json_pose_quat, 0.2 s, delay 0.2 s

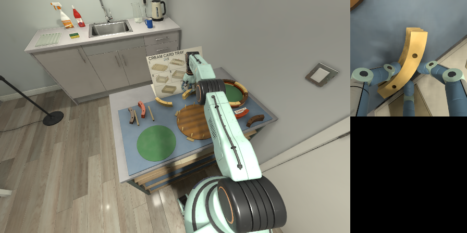R 684 -187 50, 1 1 -100, 97 25 1, 30, tips 0 -23 147, 20 12 147, -19 12 147. Base. Head -22 53. Camera 38 182 696, 56 -23 -80, -37 -93 0
{"arm": {"position": [0.684, -0.187, 0.050], "rotation": [0.001, -0.611, -0.791, -0.006], "gripper": 0.030, "thumb": [0.000, -0.023, 0.147], "index": [0.020, 0.012, 0.147], "middle": [-0.019, 0.012, 0.147]}, "base": [0.000, 0.000, 0.000], "head": [-0.384, 0.925]}

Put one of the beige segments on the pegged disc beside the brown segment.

{"arm": {"position": [0.682, -0.188, 0.063], "rotation": [0.001, -0.615, -0.789, -0.006], "gripper": 0.014, "thumb": [0.000, -0.020, 0.146], "index": [0.018, 0.009, 0.146], "middle": [-0.017, 0.009, 0.146]}}
